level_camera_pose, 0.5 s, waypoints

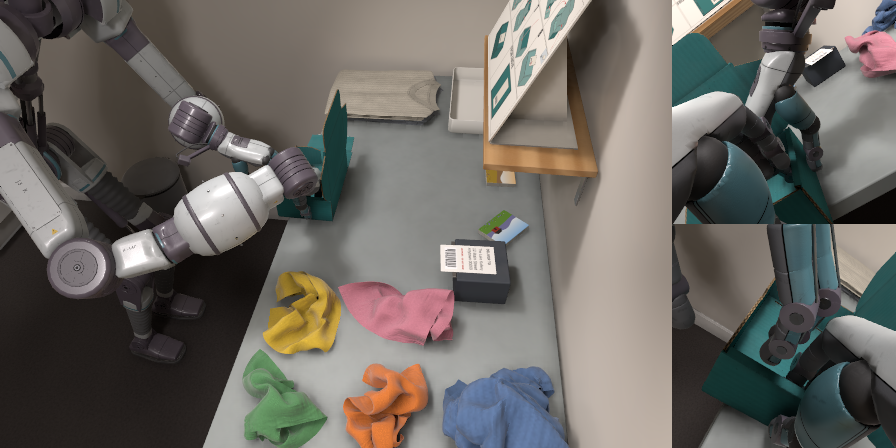R -131 897 937, 0 100 0, 22 0 97, 3, tips 23 48 152, 30 71 153, 6 72 154. L -220 843 971, 33 94 -6, -92 34 18, 62, tips 22 -17 153, 30 -99 154, 6 -99 154. Base. Camera 1728, -5 71 70, 100 7 0
R467724484500600500522500597003t500500500i500500500m500500500 L445711493533594494408534518062t500500500i500500500m500500500 B500500500

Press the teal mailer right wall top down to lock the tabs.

R467725484500600500523500597000t502527488i499483493m501488494 L445714493533594494408534518063
